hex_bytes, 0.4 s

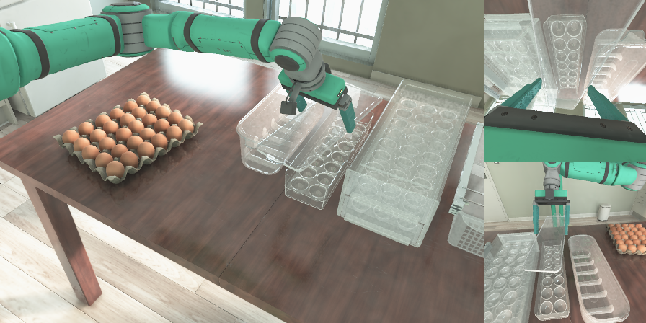R 192 529 782, 37 83 43, -76 0 65, 118. Camera 726, 0 65 76, 100 0 0

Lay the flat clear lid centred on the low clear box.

58D83CA1C6EB80F668233
